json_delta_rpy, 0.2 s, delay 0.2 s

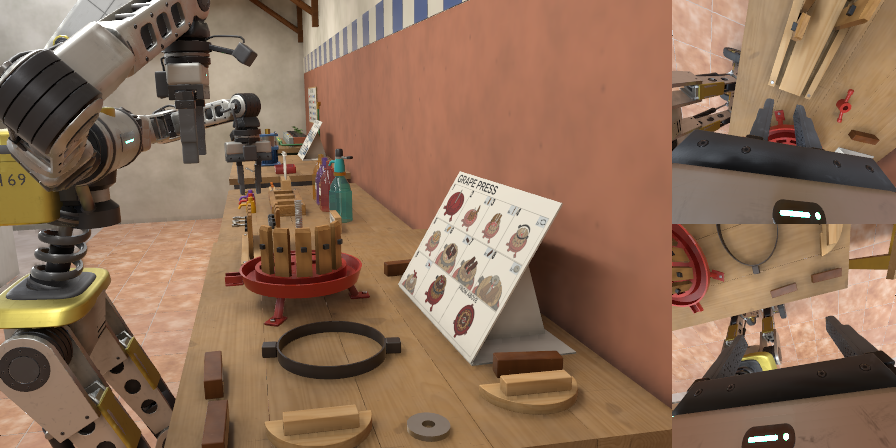R 260 -270 372, 0 0 -100, 0 -100 0, 110. L 327 331 218, 0 -1 -100, 99 14 0, 29. Base. Camera 349 -1135 445, 13 97 -22, 99 -14 -3

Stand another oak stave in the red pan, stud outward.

{"left": {"position": {"x": -3.9, "y": 33.9, "z": -21.7}, "rotation": {"roll": -0.5, "pitch": 0.1, "yaw": -2.7}}}
